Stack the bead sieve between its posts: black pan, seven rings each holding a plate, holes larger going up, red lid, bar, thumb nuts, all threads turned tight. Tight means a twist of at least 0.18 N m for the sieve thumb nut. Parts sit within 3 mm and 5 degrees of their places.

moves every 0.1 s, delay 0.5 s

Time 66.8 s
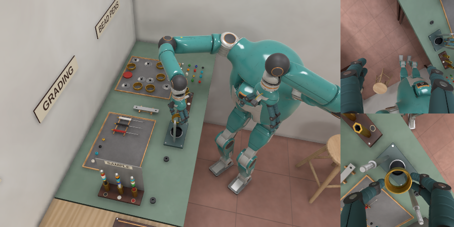C548 R518771481500600501564501423052t500466645i512535647m488535647e504712555 L588692421499600500435499576126t500575645i512426647m488426647e653669411

R500500500
R500500500
hold
hold
R499506500
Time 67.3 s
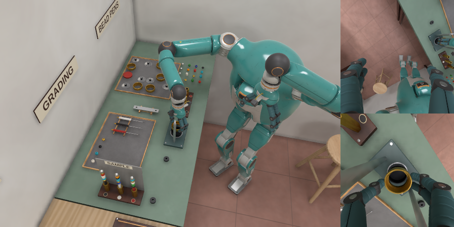C548 R518784481500600500564500424052t500466645i512535647m488535647e503720555 L588692421499600500435499576126t500575645i512426647m488426647e653669411

R499513501
R500514501
R500512500
R500509500e500501499
R500507500
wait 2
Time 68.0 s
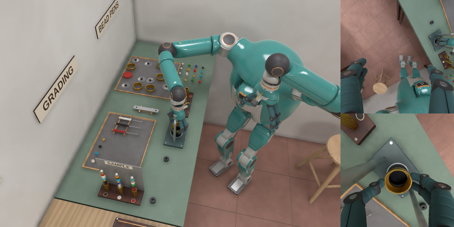C548 R517788482500600500564500424052t500466645i512535647m488535647e503722555 L588692421499600500435499576126t500575645i512426647m488426647e653669411

hold
Rt500510499i500492499m500492499
Rt500503500i500497500m500497500
Rt500499500i500501500m500501500
Rt500498500i500502500m500502500
R500501500t500497500i500504500m500503500
Rt500496500i500504500m500504500
hold
Rt500497500i500501500m500502500
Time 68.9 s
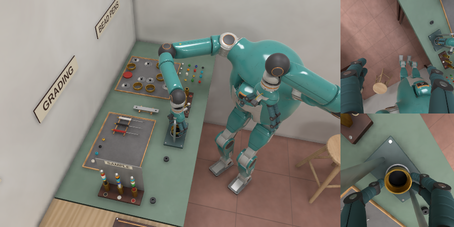C548 R517791481500600500564500424056t500464646i512537647m488537647e504723555 L588692421499600500435499576126t500575645i512426647m488426647e653669411

R500499500
R500493500
R500486500
R500484500
R500486500
R500490500
R500493501
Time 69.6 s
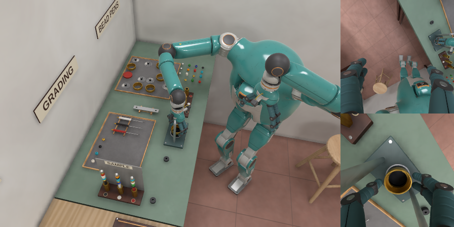C548 R517790481500600500564500424064t500459646i512540647m488540647e503722555 L588692421499600500435499576126t500575645i512426647m488426647e653669411

R500496500
hold
R500500500
hold
R500498500t500504500i500496500m500496500
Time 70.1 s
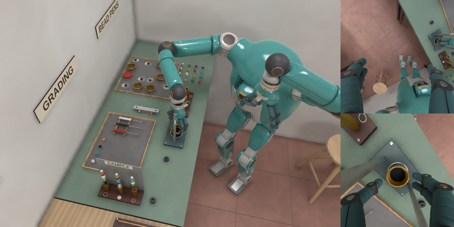C548 R517784481500600500564500424064t500459646i512540647m488540647e503719555 L588692421499600500435499576126t500575645i512426647m488426647e653669411

R500485500t500512500i500488500m500488500
R500470500t500512500i500488500m500488500
R500457500t500512500i500488500m500488500
R500449501t500512500i500488500m500488500e502473501
R499447505t500505499i500496499m500496499
R496450511t500516495i500488497m500488497
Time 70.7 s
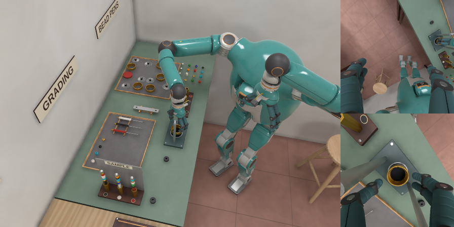C548 R518782482500600500564500424060t500461646i512538647m488538647e503719555 L588692421499600500435499576126t500575645i512426647m488426647e653669411

R489469526t500503499i500498499m500498499
R482487541500501500500t500513495i500490497m500490497
R479501549t500496502i500501501m500501501
R479507549t500504500i500496500m500497500
R479510549501501500500t500493503i500503502m500503502e508497551
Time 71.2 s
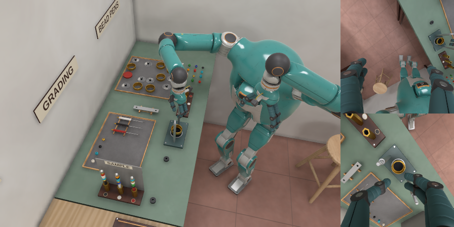C548 R517757483500600500564500423028t500478645i512523646m488523646e504707556 L588692421499600500435499576126t500575645i512426647m488426647e653669411

R479510549e512495549
R480510549500501500500e516494547
R479509549
R479512549
R479512548501501500500
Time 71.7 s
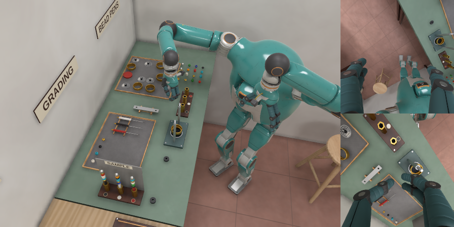C548 R507753506500600500563500423013t500486644i512516645m488516645e505704578 L588692421499600500435499576126t500575645i512426647m488426647e653669411

R479510548
R479510549
R479511549500501500500
R479511549
R479510549
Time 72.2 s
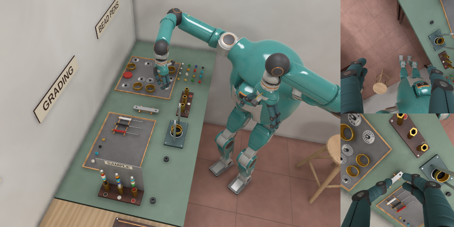C548 R494760535500600500562500422021t500480645i512518646m488518646e516699607 L588692421499600501435499576126t500575645i512426647m488426647e653669411

R479510548500501500500
R479511548
R479511548
R479510548501501501500e509499507
R479510548
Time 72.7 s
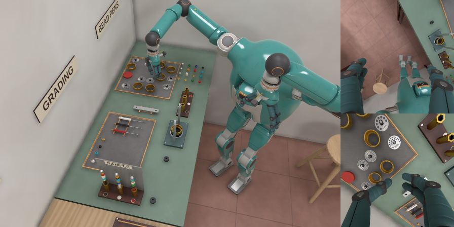C548 R483765562500600500561500421021t500480645i512518646m488518646e529693620 L588692421499600501435499576126t500575645i512426647m488426647e653669411

R479510548500501500500
R479511549
R479512549
R479511548500501501500
R479511548
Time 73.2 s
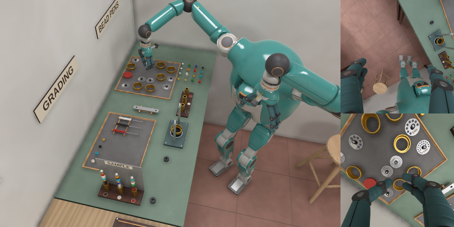C548 R472771586500600500560500420021t500480645i512518646m488518646e534691624 L588692421499600501435499576126t500575645i512426647m488426647e653669411

R479511548
R479512548500501500500
R480513547
R483518538
R487523528
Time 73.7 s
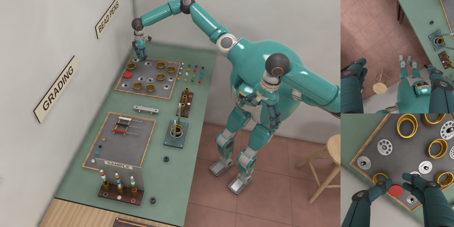C548 R460777616500600500558500419021t500480645i512518646m488518646e531695623 L588692421499600500435499576126t500575645i512426647m488426647e653669411

R493522515
R497517506
R499509502
hold
R500500500
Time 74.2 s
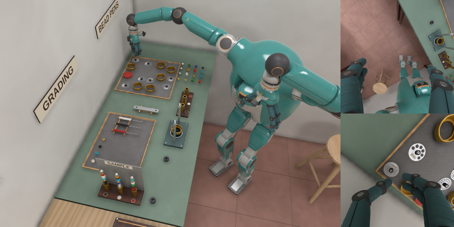C548 R450786638501600500558499418021t500480645i512518646m488518646e519710615 L588692421499600500435499576126t500575645i512426647m488426647e653669411

hold
hold
R500510501
R500519502
R500520502
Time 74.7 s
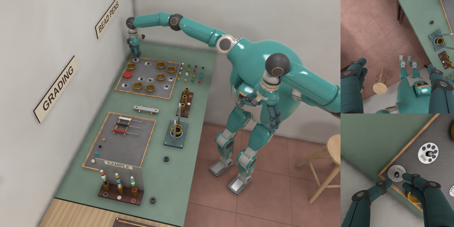C548 R450791639500600500558500418021t500480645i512518646m488518646e518714614 L588692421499600500435499576126t500575645i512426647m488426647e653669411

R500514501
R501508500
hold
hold
hold
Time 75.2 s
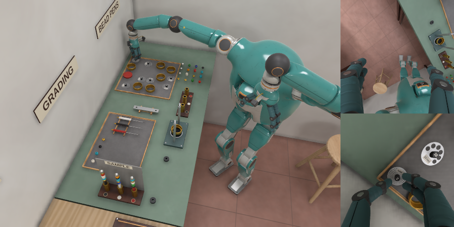C548 R450796640500600500558500418021t500480645i512518646m488518646e517717613 L588692421499600500435499576126t500575645i512426647m488426647e653669411

Rt500503500i500497500m500497500
R500501500t500504500i500496500m500496500
Ri500496500m500496500
Rt500504500i500496500m500496500
Rt500504500i500496500m500496500
Ri500496500m500496500
Rt500501500i500499500m500499500
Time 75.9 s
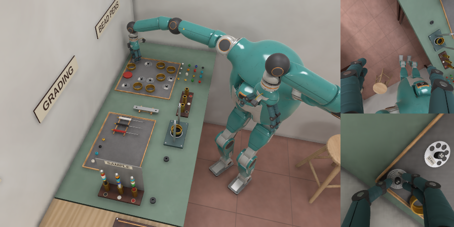C548 R450799640500600500558500418018t500482645i512517646m488517646e517720613 L588692421499600500435499576126t500575645i512426647m488426647e653669411

Rt500503499i500498499m500498499
Rt500506497i500496498m500496498
Rt500507497i500496498m500496498
R500498500i500496499m500496499
R501485499
R502471495
R506466484
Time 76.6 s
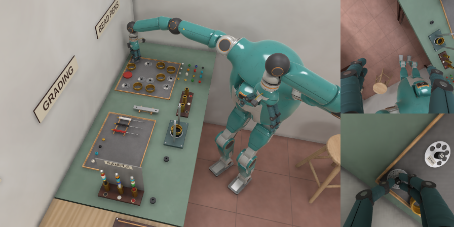C548 R450799640500600500558500418007t500487645i512511646m488511646e517720613 L588692421499600500435499576126t500575645i512426647m488426647e653669411

R511469473
R516475463500499500500m500496499
R519482456
R521487452
R521488450500499500500
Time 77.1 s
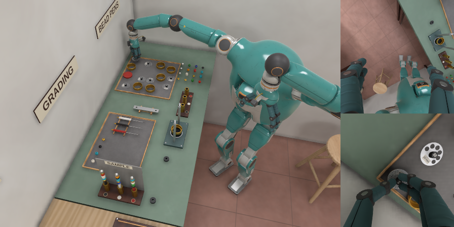C548 R450793639500600500558500418003t500489644i512510646m488510646e518714615 L588692421499600500435499576126t500575645i512426647m488426647e653669411

R522487450
R522487451500499499500
R521488451
R521488451
R521488451499499499500
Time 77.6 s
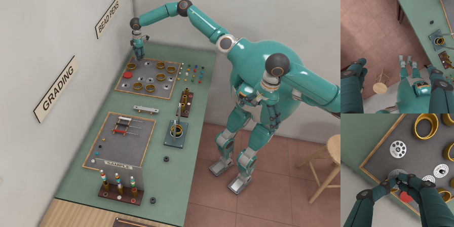C548 R460780616499600500558501419003t500489644i512510646m488509646e531694623 L588692421499600500435499576126t500575645i512426647m488426647e653669411

R521488452
R521488452500499500500
R521488451500499500500
R520488451
R521488451
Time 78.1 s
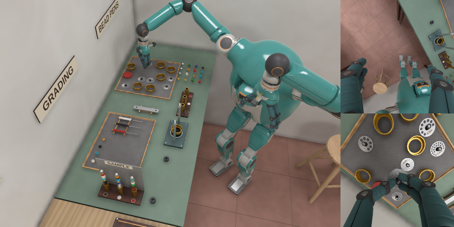C548 R471774591499600501559501419003t500489644i512510646m488509646e534690624 L588692421499600500435499576126t500575645i512426647m488426647e653669411

R521488451500499499500
R521488452
R520487451
R520487451499499500500
R521488451e476514467
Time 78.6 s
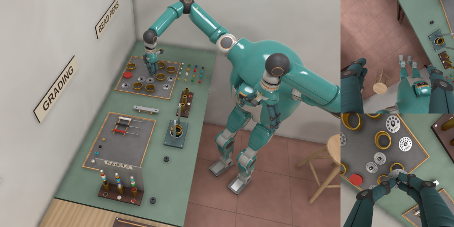C548 R482767565499600500561501420003t500489644i512510646m488509646e529693621 L588692421499600500435499576126t500575645i512426647m488426647e653669411

R521488452e477508462
R520488451e479506458
R520488451500499500500
R521488451
R521487451499499499500
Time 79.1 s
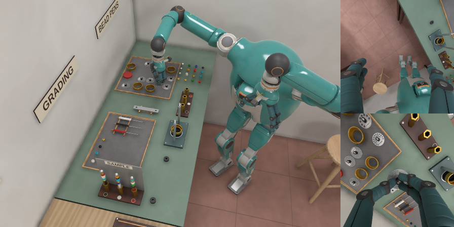C548 R493760538500600500562500421003t500489644i512510646m488509646e517701609 L588692421499600500435499576126t500575645i512426647m488426647e653669411

R521489451
R521491451
R519501454500499500500
R517514459e501506459
R512531471e501512473
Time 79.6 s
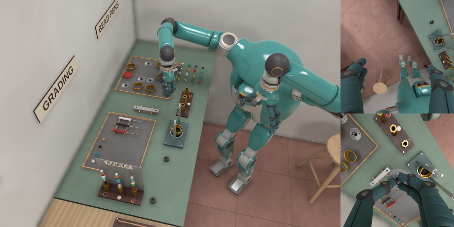C548 R505753511499600500563501422003t500489644i512510646m488509646e506706585 L588692421499600500435499576126t500575645i512426647m488426647e653669411

R506544486
R501548497
R500544500
R500533500
R500523500
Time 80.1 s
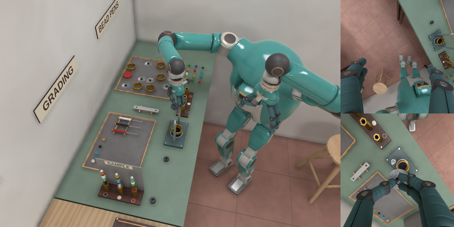C548 R516754484500600500564500423003t500489644i512510646m488509646e504710556 L588692421499600500435499576126t500575645i512426647m488426647e653669411

R499512500
R500505500
R500501500
hold
hold
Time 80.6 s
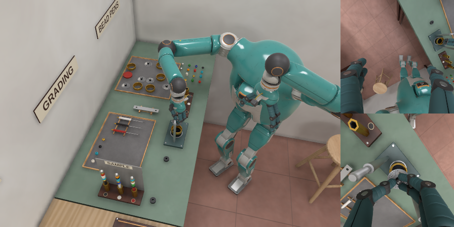C548 R517776482500600500564500423003t500489644i512510646m488509646e503720556 L588692421499600500435499576126t500575645i512426647m488426647e653669411

R500509500
R500518500
R500521500
R499518500
R500515500
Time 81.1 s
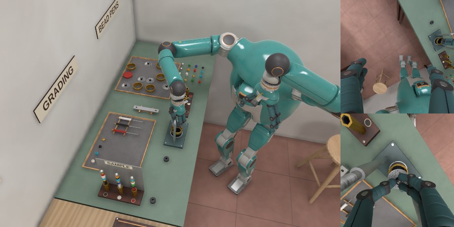C548 R517778482500600500564500423003t500489644i512510646m488509646e503721556 L588692421499600500435499576126t500575645i512426647m488426647e653669411

R500513500
R500510500
R500507500
R500504500
hold
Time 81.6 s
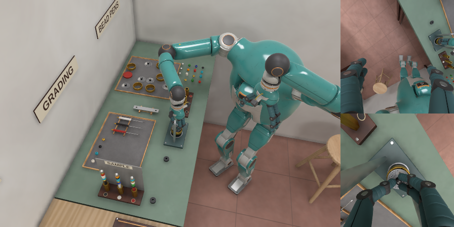C548 R517787482500600500564500423003t500489644i512510646m488509646e504725556 L588692421499600500435499576126t500575645i512426647m488426647e653669411

hold
Rt500505498i500496498
Rt500503499i500498499m500499499
Rt500498500i500503500m500503500
Rt500495501i500505501m500506501
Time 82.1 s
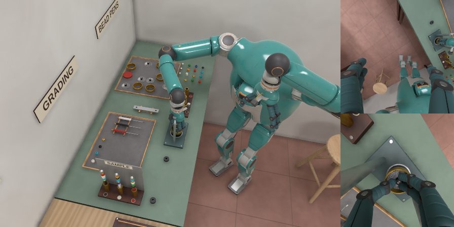C548 R517791482500600500564500423003t500489644i512510646m488509646e504728556 L588692421499600500435499576126t500575645i512426647m488426647e653669411

Ri500506501m500506501
Rt500494502m500506501
R500499500t500493502i500507501m500506501
R500492500t500493503i500507502m500506502e499492499
R500485500t500493503m500506502
R500481500t500495502i500502501m500502501
R500482500t500500499i500499500m500499500
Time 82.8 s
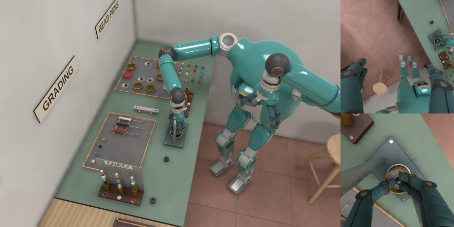C548 R517791482500600500564500423006t500488644i512511645m488512646e504728556 L588692421499600500435499576126t500575645i512426647m488426647e653669411

R500486500t500502499i500498500
R500491500t500503499
R500495500m500499500
hold
hold
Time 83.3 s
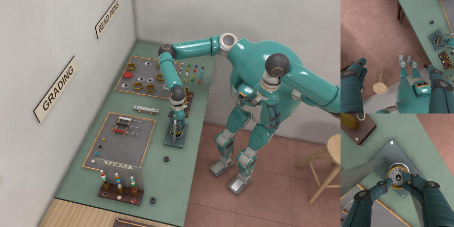C548 R517784482500600500564500423020t500480647i512518647m488518647e503723556 L588692421499600500435499576126t500575645i512426647m488426647e653669411

hold
R500486500t500492500i500507500m500507500
R500471500t500484500i500516500m500516500
R500458500t500477500i500523500m500523500
R500453501t500480499i500521499m500521499
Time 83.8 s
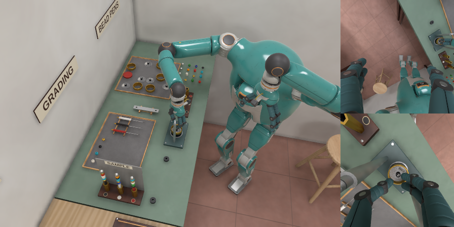C548 R517781482500600500564500423015t500483646i512516647m488516647e503722556 L588692421499600500435499576126t500575645i512426647m488426647e653669411

R497451507i500513499m500513499
R494456516e501476513
R487470530t500498500e500481528
R482485541
R479501547
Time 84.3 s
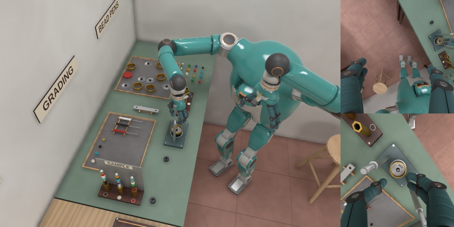C548 R517764482500600499564500423057t500462646i512536647m488536647e503714556 L588692421499600500435499576126t500575645i512426647m488426647e653669411

R478508546
R479514545
R479516544
R480518545501500501500
R480520544
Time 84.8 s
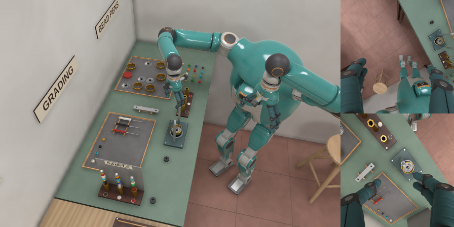C548 R511751496500600500564500423069t500456645i512542646m488542647e503707567 L588692421499600501435499576126t500575645i512426647m488426647e653669411

R480520543
R480520542
R480520543
R480521543
R480521543
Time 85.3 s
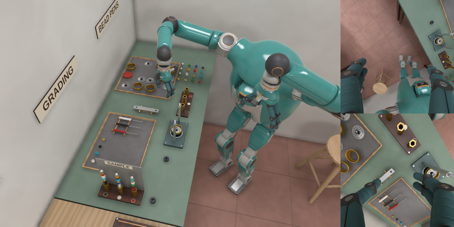C548 R499759521500600500564500423069t500456645i512542646m488542647e508707593 L588692421499600501435499576126t500575645i512426647m488426647e653669411

R480521543
R480521542
R482522539
R486525531
R490527521
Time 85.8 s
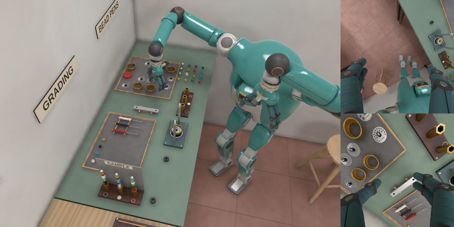C548 R488771545500600500564500423069t500456645i512542646m488542647e518702611 L588692421499600501435499576126t500575645i512426647m488426647e653669411

R495523511
R498516503
R500509500
R500504500
hold
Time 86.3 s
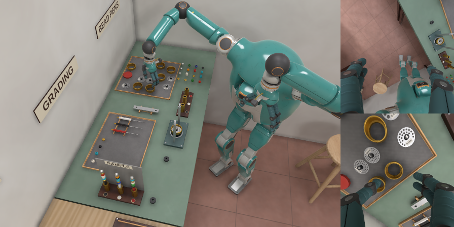C548 R479785566500600500564500423069t500456645i512542646m488542647e525698618 L588692421499600500435499576126t500575645i512426647m488426647e653669411

hold
R500500499
hold
hold
hold
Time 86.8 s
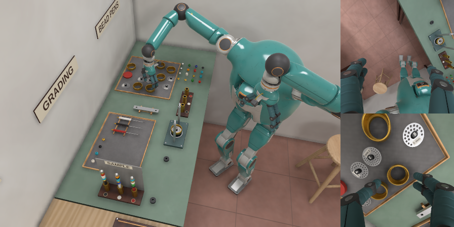C548 R478790567500600500564500423069t500456645i512542646m488542647e524700618 L588692421499600500435499576126t500575645i512426647m488426647e653669411

R501511500
R501522499
R501523500
R500517500
R500509500
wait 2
Rt500505500i500496500m500496500
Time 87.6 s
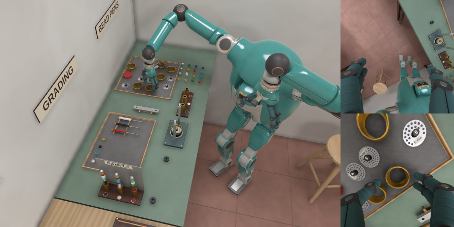C548 R479796566500600500564500423069t500456645i512542646m488542647e522703617 L588692421499600500435499576126t500575645i512426647m488426647e653669411

Ri500495500m500495500
Rt500505500i500495500m500495500
Rt500505500i500495500m500495500
Rt500505500i500495500m500495500
Ri500497500m500497500
Rt500514497i500490498m500490498
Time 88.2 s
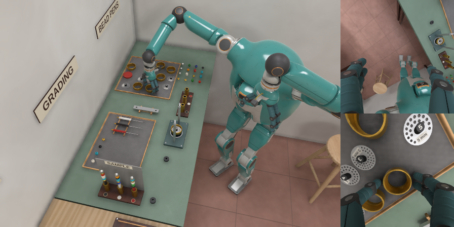C548 R479799566500600500564500423067t500457645i512542646m488542647e521704616 L588692421499600500435499576126t500575645i512426647m488426647e653669411

Rt500526493i500481496m500481496
R500498500t500528491i500478495m500479495
R501485499t500526492
R502471496t500521494i500481496m500482496
R507462485t500518496i500484497m500485497
R513461472t500516497i500486498m500486498
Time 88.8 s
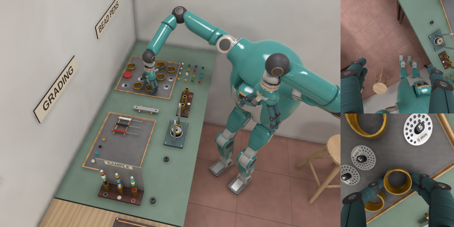C548 R479799566500600500564500423053t500465645i512535646m488534646e521704616 L588692421499600500435499576126t500575645i512426647m488426647e653669411

R517467463t500515497m500487498
R520474457t500515497i500487498m500488498e488506487
R521477455t500514497m500489498e485507483
R520477455i500488498e483507478
R520478456t500513497i500489498m500490498e482510476
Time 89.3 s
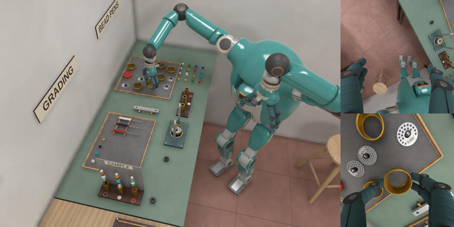C548 R481784560499600500564500423052t500465645i512535646m488534646e523700617 L588691421499600500435499576126t500575645i512426647m488426647e653669411

R521478456t500512498e481511471
R521477455e481510467
R520477455e482508463
R521477455t500513498e484504460
R521477455
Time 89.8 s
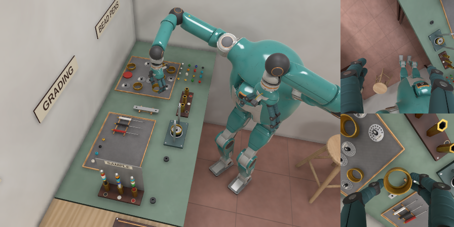C548 R491772538499600500564501423052t500465645i512535646m488534646e517703610 L588692421499600500435499576126t500575645i512426647m488426647e653669411

R521478455500500499500
R520478455
R521481454
R521486454
R519503459
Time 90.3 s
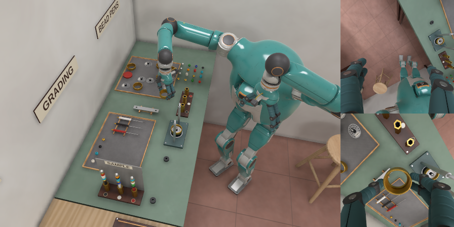C548 R504758511499600500564501423052t500465645i512534646m488534646e506707586 L588692421499600500435499576126t500575645i512426647m488426647e653669411

R515522466
R509539480e500517484
R503548492e499520497
R500548499
R500541500
